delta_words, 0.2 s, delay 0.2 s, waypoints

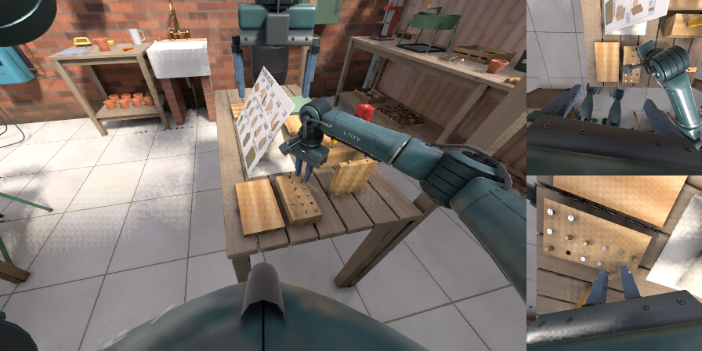R 127 425 444, -1 100 0, -70 0 72, 24. L 20 134 373, 0 100 0, 100 0 0, 110. Base. Head 0 44. Camera 501, 0 70 72, 100 0 0

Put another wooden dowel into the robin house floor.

R down 5 tipaway 0 L right 0 B500500500
